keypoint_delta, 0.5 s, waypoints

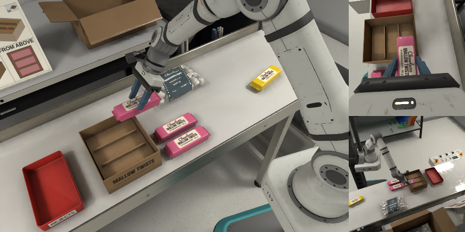R -158 634 624, -49 82 -31, -53 1 85, 51. Base. Camera 784, -4 75 66, 100 5 0

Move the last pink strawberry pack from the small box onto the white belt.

R582550551499500504504500496
